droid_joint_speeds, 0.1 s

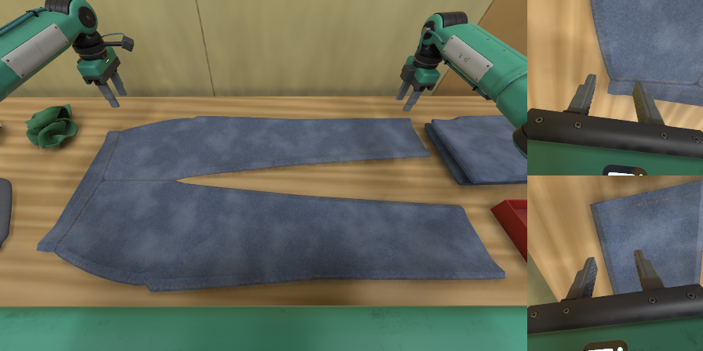R joints 86 38 -81 46 -97 93 -82, 771 -450 896, -1 -1 -100, -100 1 1, 50. L joints 89 44 -81 61 85 -97 -73, 734 429 938, -1 0 -100, -100 -1 1, 50. Torso joints 554. Base. Head 0 52. Camera 131 0 1337, 61 0 -79, 0 -100 0

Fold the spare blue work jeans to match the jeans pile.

[-0.14, -0.09, -0.01, -0.16, -0.02, -0.17, -0.07, 0.54, -0.28, -0.04, 0.01, -0.08, -0.09, 0.27, -0.04, 0.55, 0.000, 0.000, 0.000, 0.00, 0.00, 0.00]
